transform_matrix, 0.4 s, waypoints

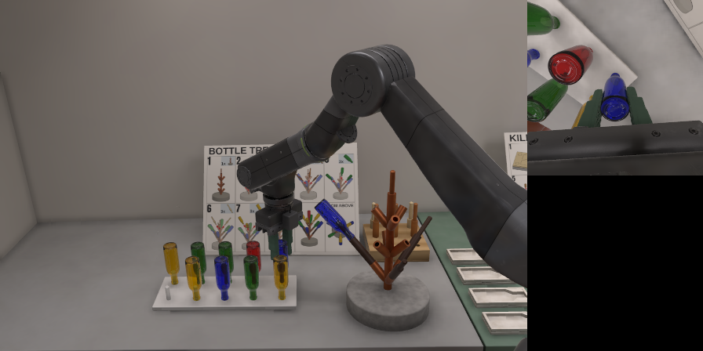R 695 -93 94, -1 0 -100, -4 -100 0, 32. Base. Camera -10 685 712, 64 -67 -37, -73 -68 -5
matrix: 0.999 -0.041 -0.006 0.695 -0.041 -0.999 0.001 -0.093 -0.006 -0.001 -1.000 0.094; gripper: 0.032
base: 0.000 0.000 0.000

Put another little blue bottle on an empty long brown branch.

matrix: 0.999 -0.050 0.002 0.695 -0.050 -0.999 0.000 -0.094 0.002 0.000 -1.000 0.141; gripper: 0.000
